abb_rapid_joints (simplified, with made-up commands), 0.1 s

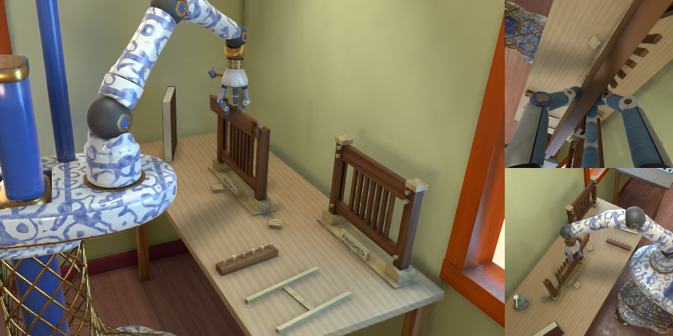R joints -38 37 -2 81 0 64 25, 482 309 1027, -2 -4 -100, 98 20 -2, 12, tips 0 -21 146, 6 9 142, -6 9 142. Torso joints 591. Base. Camera -12 -1296 1635, 30 85 -44, 95 -32 4
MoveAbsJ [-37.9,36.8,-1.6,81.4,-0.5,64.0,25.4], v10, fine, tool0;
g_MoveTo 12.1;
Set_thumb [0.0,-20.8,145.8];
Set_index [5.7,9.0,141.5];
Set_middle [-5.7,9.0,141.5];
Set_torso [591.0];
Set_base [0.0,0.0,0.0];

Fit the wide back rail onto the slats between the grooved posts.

MoveAbsJ [-37.3,42.3,-0.9,66.8,1.3,72.6,25.7], v600, fine, tool0;
g_MoveTo 0.0;
Set_thumb [0.0,1.9,133.9];
Set_index [-7.8,-4.3,130.0];
Set_middle [7.9,-4.3,130.1];
Set_base [0.0,0.2,0.0];
